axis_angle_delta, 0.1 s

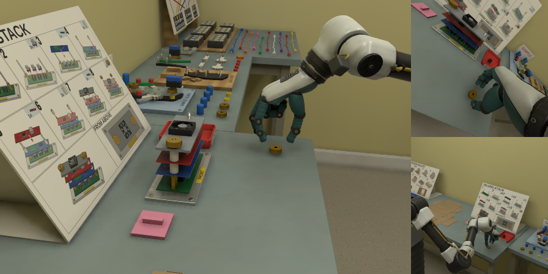R 463 -414 39, 0 0 -100, 99 -15 0, 39, tips 15 20 125, 24 74 125, 6 74 125, -10 40 66, -21 39 60. Base. Camera 613 376 372, -1 -92 -40, -100 -1 3

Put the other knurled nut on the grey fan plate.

position: 0.0 0.0 -1.3; rotation: 0.12 0.26 -0.96 0.1; gripper: 3.9; thumb: 0.0 0.0 0.0; middle: 0.0 0.0 0.0; ring: 0.0 0.0 -0.1; little: 0.0 0.0 0.0
base: 0.0 0.0 0.0
